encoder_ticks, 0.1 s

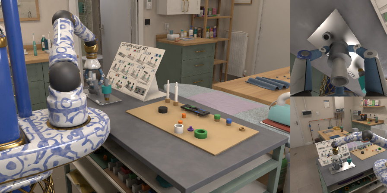R joints -72 54 -29 68 25 64 112, 381 488 64, 0 0 -100, 34 -94 0, 53, tips 0 -35 146, 31 15 147, -27 21 146. Torso joints 585. Base. Camera -250 -947 503, 54 78 -32, 82 -57 0
1228,2659,1722,2826,2338,2776,3325,53,0,-35,146,31,15,147,-27,21,146,585,0,0,2048

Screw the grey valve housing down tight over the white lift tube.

1228,2659,1722,2826,2338,2775,3326,57,0,-36,146,33,17,147,-30,21,146,585,0,0,2048
